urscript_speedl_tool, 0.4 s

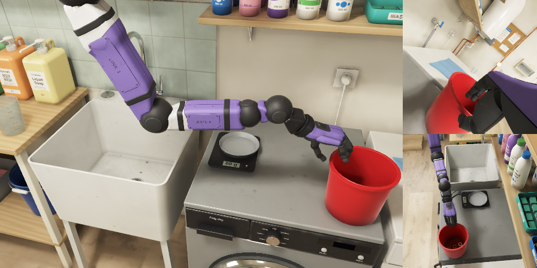R 367 615 749, 32 95 -4, 94 -33 -9, 35, tips 15 21 122, 21 70 123, 4 73 123, -13 74 120, -28 75 108. Camera 1651, -1 58 82, 100 2 0

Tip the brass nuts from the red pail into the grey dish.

speedl(in_tool([0.002, -0.031, 0.124, 0.00, 0.00, 0.00]), a=5)
rq_move(202)
set_thumb([0.000, 0.013, 0.000])
set_index([0.000, -0.021, -0.002])
set_middle([-0.001, -0.019, 0.000])
set_ring([0.000, -0.016, 0.000])
set_little([0.000, -0.020, -0.001])
